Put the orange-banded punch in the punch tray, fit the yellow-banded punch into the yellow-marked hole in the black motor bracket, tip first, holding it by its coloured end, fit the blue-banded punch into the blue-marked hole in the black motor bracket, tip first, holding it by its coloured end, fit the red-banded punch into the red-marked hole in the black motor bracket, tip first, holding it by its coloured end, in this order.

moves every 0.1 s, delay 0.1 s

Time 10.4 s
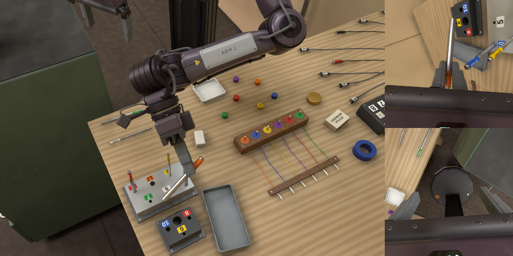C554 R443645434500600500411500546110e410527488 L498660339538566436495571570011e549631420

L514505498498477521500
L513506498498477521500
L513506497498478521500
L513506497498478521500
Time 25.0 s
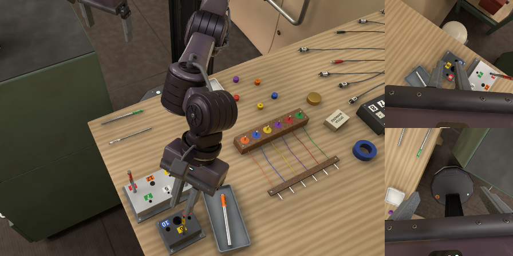C554 R443645434500600500411500546110e410527488 L492656320476590463417501556020e506635422

L500500551503524497504
L500505544503520497500e514517516
L500510533502515498500e508512513
L500520519502509500500e499509512
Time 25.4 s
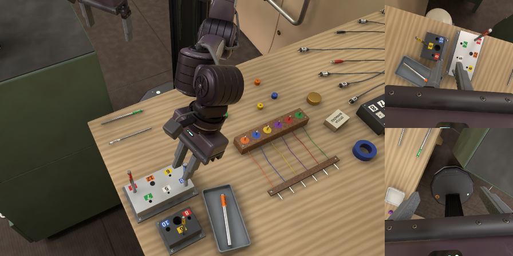C554 R443645434500600500411500546110e410527488 L492657340470592476439501579024e513645431

L500528509501504500500
L499527504
L499520502
L500514502
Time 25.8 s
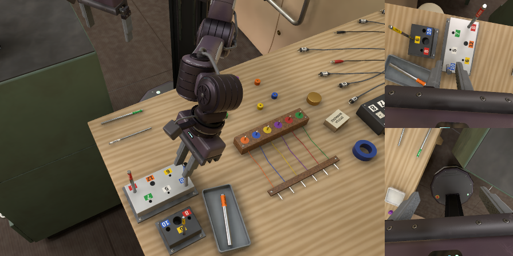C554 R443645434500600500411500546110e410527488 L492668345468593480446500584024e512649437

L501509502
L500504502
hold
hold
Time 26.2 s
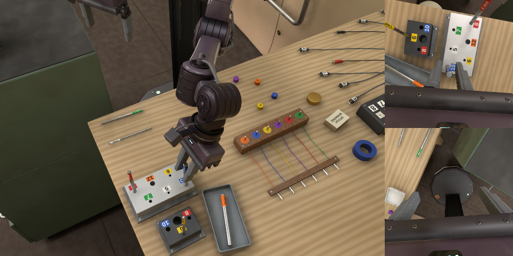C554 R443645434500600500411500546110e410527488 L492672345468593480446500584024e510650438

L499499501500500500476
hold
hold
hold
hold
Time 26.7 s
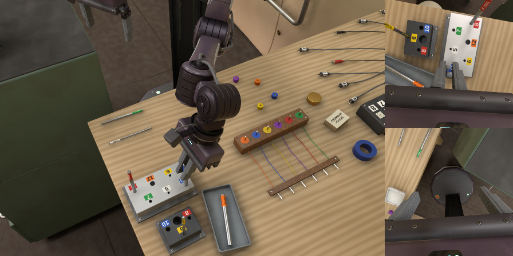C554 R443645434500600500411500546110e410527488 L491673345468593480446500584010e510650438

hold
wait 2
L500495502
L500490502
L500486502
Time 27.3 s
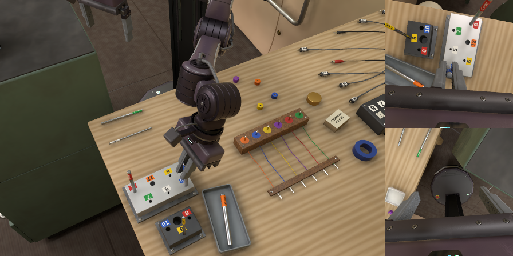C554 R443645434500600500411500546110e410527488 L491671345468593480446500584009e510650438

L500483502
L500481501
L500479501
L498479497500501500500
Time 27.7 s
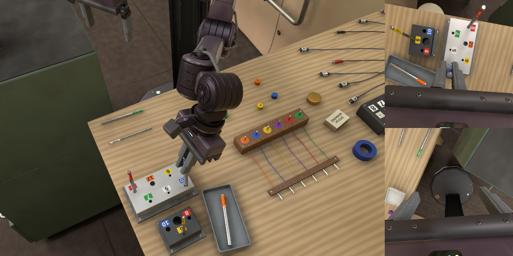C554 R443645434500600500411500546110e410527488 L492664345468593480446500584009e513649436

L496480491500503500500
L492487481500506500500
L489495472500508500500
L487499469500509500500
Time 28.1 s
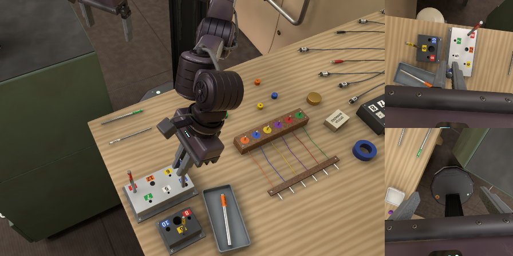C554 R443645434500600500411500546110e410527488 L489658338467593482452500588009e512644429

L487500469499509500500
L489500471499508500500
L490500474499508500500
L492504478499507500500
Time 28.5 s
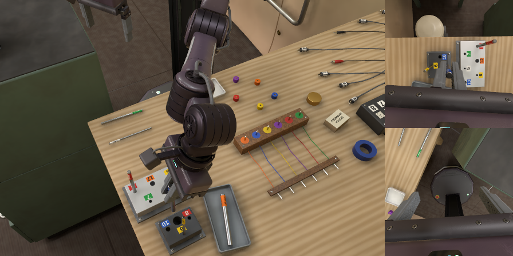C554 R443645434500600500411500546110e410527488 L484659324465593488464499593009e505630419

L493509483499505500500
L496510492
L498509499
L499505502499500500500
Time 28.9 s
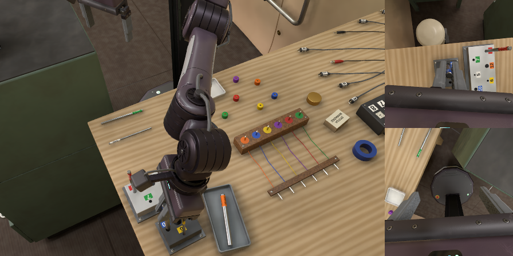C554 R443645434500600500411500546110e410527488 L482663318464593489470499595009e505621413

hold
L500499503
hold
hold
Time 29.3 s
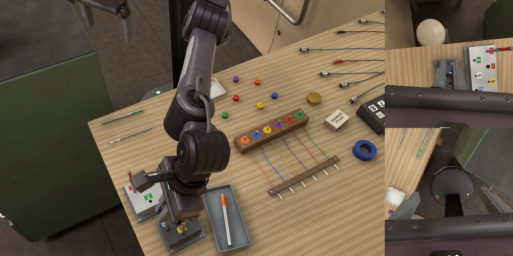C554 R443645434500600500411500546110e410527488 L482664318464593489470500595009e504621413

L500501502
L500503503
L500504504
L500503503
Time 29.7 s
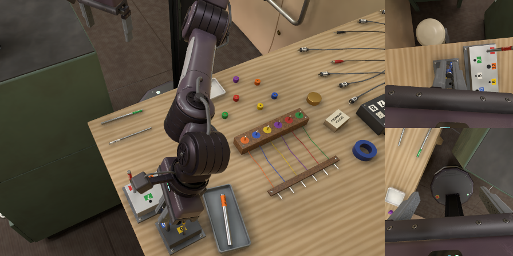C554 R443645434500600500411500546110e410527488 L482665318464593489470500595009e504622414

L500503502
L500504502
L500504502
L500505502
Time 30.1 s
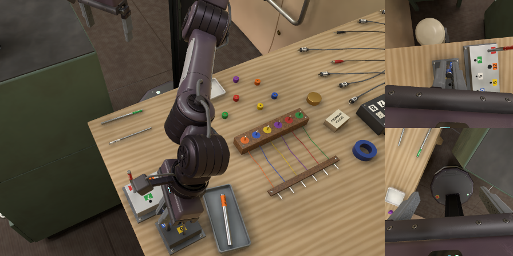C554 R443645434500600500411500546110e410527488 L482668318464593489470500595009e504622414

L500504502
L500504502
L500504502
L500504502
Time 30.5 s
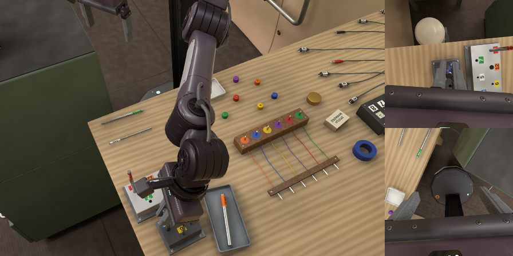C554 R443645434500600500411500546110e410527488 L482670318464593489470500595009e504623414

L500504502
L500504502
L500503502
hold
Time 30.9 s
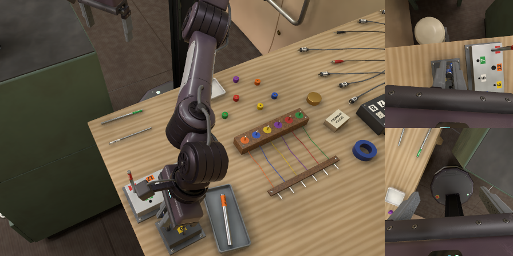C554 R443645434500600500411500546110e410527488 L482673318464593489470500595009e504623414

hold
L500500502500500500515
hold
hold
hold
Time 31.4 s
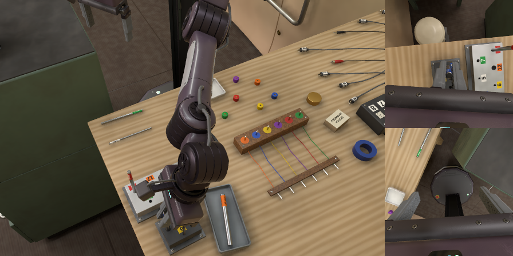C554 R443645434500600500411500546110e410527488 L482673318464593489470500595009e505623414

hold
hold
hold
hold
hold
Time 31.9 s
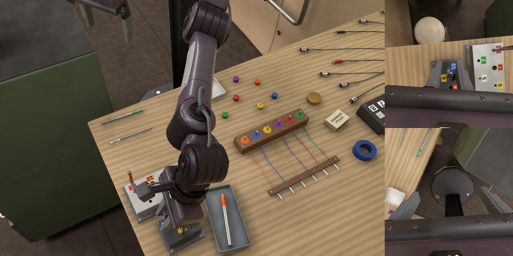C554 R443645434500600500411500546110e410527488 L482673318464593489470500595024e505623414

hold
hold
L500498503
hold
hold
